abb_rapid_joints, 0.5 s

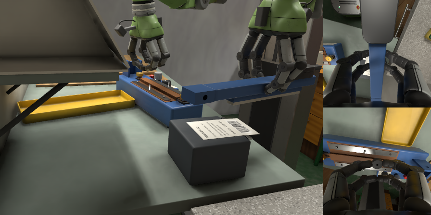R joints -27 27 43 34 122 149 -133, 535 46 114, -17 -3 -99, 17 -99 0, 17, tips 18 -16 130, 18 17 131, -18 7 129, -18 -8 129. L joints 26 -7 82 39 118 151 1, 483 396 159, 0 0 -100, 1 100 0, 29, tips 19 22 146, 18 -23 145, -18 -23 146, -18 22 146. Torso joints 823. Base. Camera 926 731 292, -50 -79 -35, -85 52 5
T_ROB_R: MoveAbsJ [-26.7,27.0,42.7,34.3,122.1,148.9,-132.9], vmax, fine, tool0;
T_ROB_R: g_MoveTo 17.0;
T_ROB_R: Set_thumb [18.4,-15.9,130.2];
T_ROB_R: Set_index [18.4,17.1,131.1];
T_ROB_R: Set_middle [-18.4,7.3,128.7];
T_ROB_R: Set_ring [-18.4,-7.7,128.8];
T_ROB_L: MoveAbsJ [26.2,-7.0,81.7,39.3,117.8,150.6,1.1], vmax, fine, tool0;
T_ROB_L: g_MoveTo 28.8;
T_ROB_L: Set_thumb [18.8,22.3,145.8];
T_ROB_L: Set_index [18.4,-22.5,145.5];
T_ROB_L: Set_middle [-18.4,-22.5,145.6];
T_ROB_L: Set_ring [-18.4,22.3,145.9];
Set_torso [822.9];
Set_base [0.0,0.0,0.0];

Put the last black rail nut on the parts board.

T_ROB_R: MoveAbsJ [-9.7,5.2,61.6,46.4,113.0,165.9,-106.9], vmax, fine, tool0;
T_ROB_R: g_MoveTo 1.4;
T_ROB_R: Set_thumb [18.4,-8.9,126.3];
T_ROB_R: Set_index [18.4,4.7,125.0];
T_ROB_R: Set_middle [-18.4,1.4,124.9];
T_ROB_R: Set_ring [-18.4,-1.7,125.1];
T_ROB_L: MoveAbsJ [26.3,-6.9,81.7,39.2,117.8,150.6,1.0], vmax, fine, tool0;
T_ROB_L: g_MoveTo 14.2;
T_ROB_L: Set_thumb [18.9,-10.6,128.8];
T_ROB_L: Set_index [17.4,22.6,117.5];
T_ROB_L: Set_middle [-19.4,23.4,116.6];
T_ROB_L: Set_ring [-19.4,-23.7,117.9];
Set_base [0.1,0.0,0.0];
